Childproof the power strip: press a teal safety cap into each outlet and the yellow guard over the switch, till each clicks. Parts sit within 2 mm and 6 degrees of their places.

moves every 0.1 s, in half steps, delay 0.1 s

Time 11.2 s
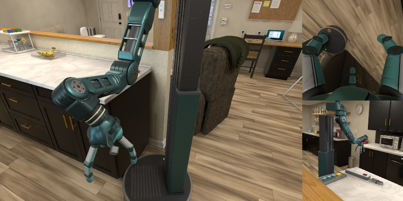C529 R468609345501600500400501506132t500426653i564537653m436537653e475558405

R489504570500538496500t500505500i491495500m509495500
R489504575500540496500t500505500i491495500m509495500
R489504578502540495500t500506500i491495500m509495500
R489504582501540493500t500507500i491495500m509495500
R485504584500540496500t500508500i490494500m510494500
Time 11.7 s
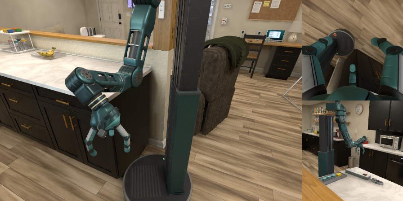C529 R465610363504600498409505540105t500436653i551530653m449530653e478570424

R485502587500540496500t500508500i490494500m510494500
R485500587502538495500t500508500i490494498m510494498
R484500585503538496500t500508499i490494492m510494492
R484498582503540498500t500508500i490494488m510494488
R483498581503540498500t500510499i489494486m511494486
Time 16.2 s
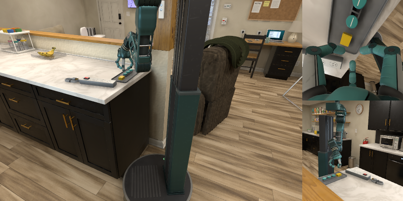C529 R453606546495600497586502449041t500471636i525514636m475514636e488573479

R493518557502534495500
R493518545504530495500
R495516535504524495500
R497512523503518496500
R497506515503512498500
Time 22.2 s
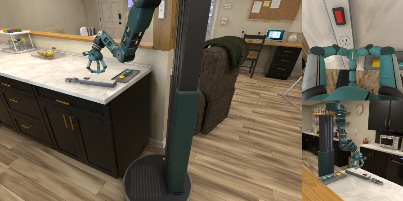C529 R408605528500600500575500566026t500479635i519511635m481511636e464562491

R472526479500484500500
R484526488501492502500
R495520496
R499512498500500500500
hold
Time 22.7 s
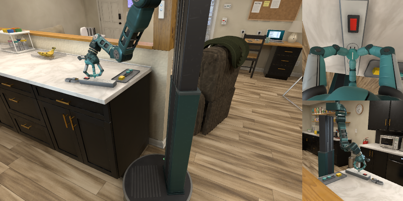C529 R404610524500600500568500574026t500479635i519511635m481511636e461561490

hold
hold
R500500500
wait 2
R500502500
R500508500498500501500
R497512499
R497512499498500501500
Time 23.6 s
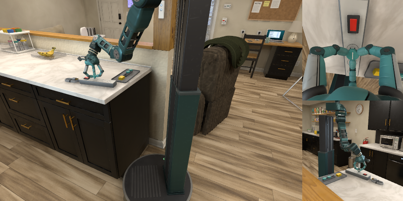C529 R404612524500600499568501573026t500479635i519511635m481511636e461561490

R497508499
R500506500
R502504503
R503504505
R501506502
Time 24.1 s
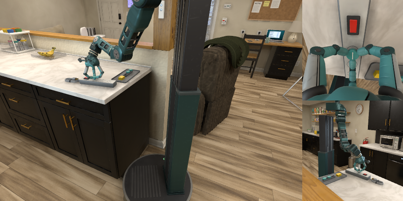C529 R403614524499600499568501574026t500479635i519511635m481511636e461561491

R499510498
R499514498
R500512500
R500510500
R500510500
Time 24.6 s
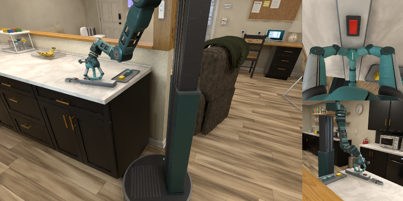C529 R403616524500600499568501573026t500479635i519511635m481511636e461561490

R499510498
R500514500
R500518500
R500522500
R500526500
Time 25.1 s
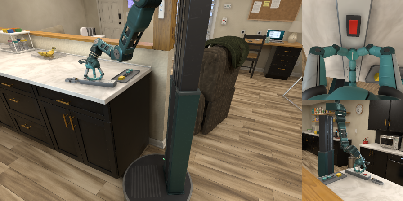C529 R403617524499600499568502574027t500479635i519511635m481511635e461561490

R498530501
R498534501
R498538501
R493506504499500498500
hold
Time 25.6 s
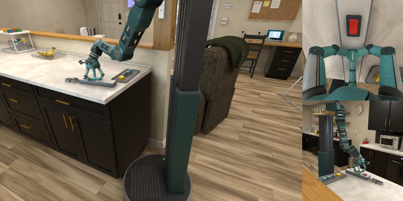C529 R403617524498600500568502574027t500479634i519511634m481511634e461561491

hold
hold
hold
hold
R495504503t500515491i479488484m521488484
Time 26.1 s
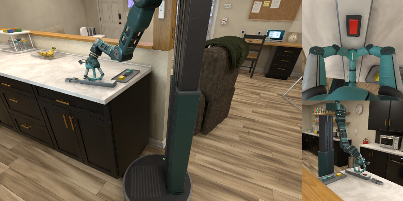C529 R403617524499600499568501574027t500479635i519511635m481511635e461561491

R497500502t500507496i490494494m510494494
R498498501t500499500i499500500m501500500
R499494498i501500500m499500500
R501478497t500498500i502501500m499501500
R503462501500502500500t500498500i502501500m498501500
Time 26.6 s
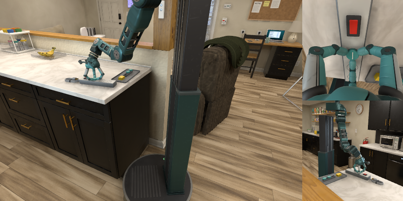C529 R403616524499600499568501573029t500478635i520511636m480512636e461561490

R516450512500512500500t500495500i504502500m496502500
R527446524500524500500t500495501i504502501m496502501
R536464530500534500500i504502501m497502501
R537486532500538500500t500498501
R538498534499538498500
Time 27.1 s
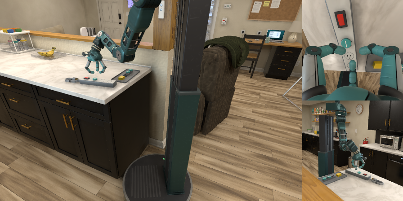C529 R409605529498600499580502560039t500472636i524514636m476514636e464562491

R538498534500538500500
R537500532500538500500
R537502532502538499500
R537500532502540499500
R537502532500540500500
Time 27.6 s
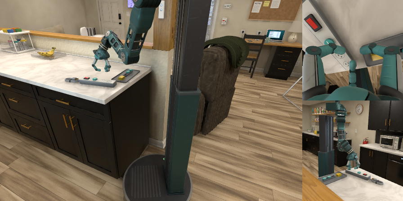C529 R418605538499600500596501529040t500471636i525514636m476514636e471565490

R535500533499538498500
R535500533499536498500
R537500532502538499500
R537502532502538499500
R537500532500538500500
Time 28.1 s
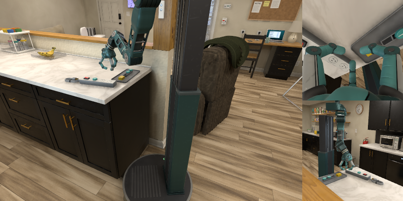C529 R428605547499600500600501494040t500471636i525514636m476514636e475567490

R537498532500538500500
R537500532500538500500
R537502532502538499500
R537500532501538497500
R537500532499540498500
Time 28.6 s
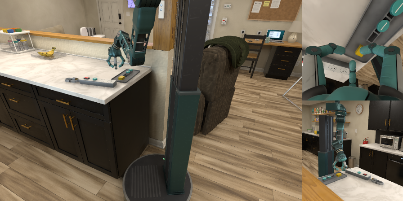C529 R437605555499600500592501461040t500471636i525514636m476514636e479567490

R535500533500538500500
R537500532500538500500
R538500534502538499500
R538500534502538499500
R535502533500536500500
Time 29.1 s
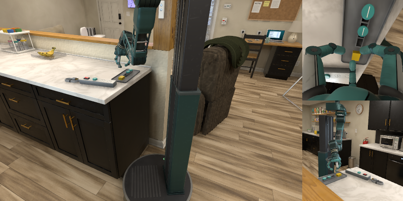C529 R447605564500600500573500432040t500471636i525514636m476514636e481567492

R534508531500534500500
R533522530499528498500
R528532525501520497500
R518534515502512499500
R508528507
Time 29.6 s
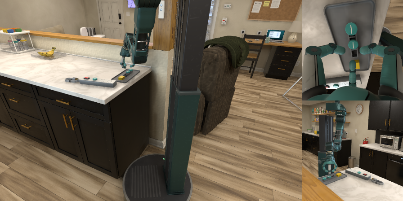C529 R455611572500600500553500415040t500471636i525514636m476514636e483566495

R503518501
hold
hold
hold
hold
R500516500
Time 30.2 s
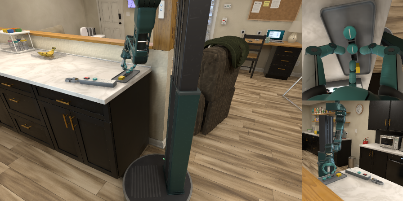C529 R455613572500600500553500415040t500471636i525514636m476514636e483566494

R500530500
R499534498
R499526498
R500516500
hold
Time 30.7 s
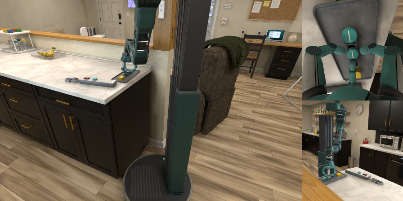C529 R455620572500600500553500415040t500471636i525514636m476514636e484567494

hold
R500500500
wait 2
Rt500506500i496498500m504498500
hold
Ri496498500m504498500
Rt500503500i496498500m504498500
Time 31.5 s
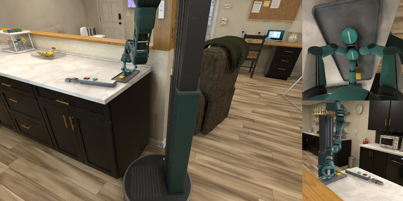C529 R455620572500600500553500415034t500476636i522513636m478513636e484567494

Rt500502500i496498500m504498500
Rt500503500i499500500m500500501
Rt500505496i491495494m509495494
Rt500512491i481489485m519489485
Rt500517486i475485477m526485476
Rt500517488i475486479m524486478
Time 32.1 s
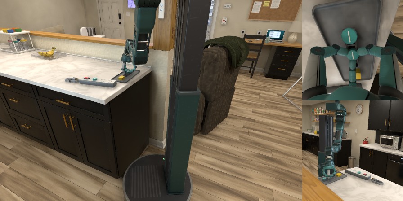C529 R455620572500600500553500415027t500479635i519511636m481511636e484567494

R500490500
R500474500
R496452493500494500500
R487434482500486500500
R480438472500476500500
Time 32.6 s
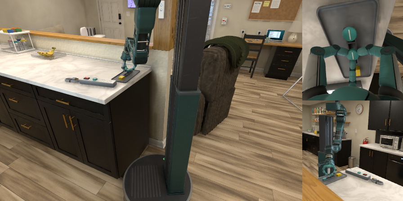C529 R455615572500600500554500416026t500479635i519511636m481511636e483566494

R474458466499466498500
R472478463497462499500
R469490462498462501500
R469498462498462501500
R471500461500462500500
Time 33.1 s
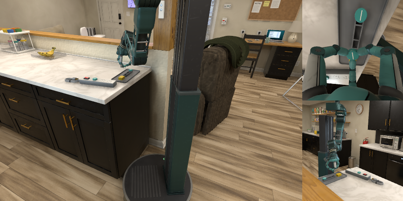C529 R448605562500600500578500437026t500479635i519511636m481511636e482568491

R471500461500462500500
R471500461498460501500
R470500464498460501500
R469500462500462500500
R469500462500462500500
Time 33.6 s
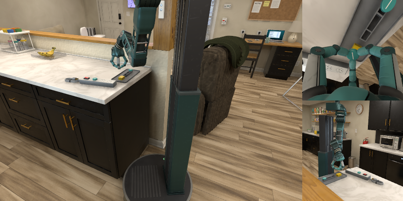C529 R441605553500600500594500465026t500479635i519511636m481511636e481568489

R471500461498462501500
R471500461498462501500
R471500461500462500500
R471500461500462500500
R471500461498462501500
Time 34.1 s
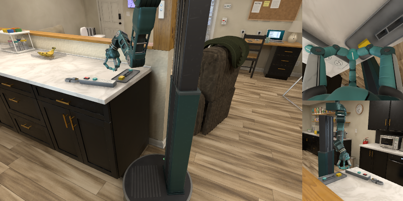C529 R433605543500600500600500499026t500479635i519511636m481511636e479569487

R469500462498462501500
R469500462500462500500
R471500461500462500500
R471500461500462500500
R471500461498462501500
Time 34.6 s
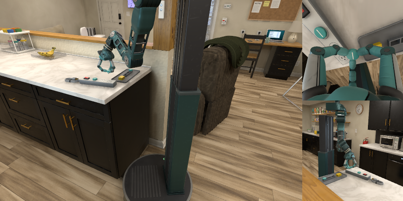C529 R426605533500600500594500533026t500479635i519511636m481511636e476569486

R472500463498464501500
R470506464500470500500
R471516466500476500500
R479524471499484498500
R488526484
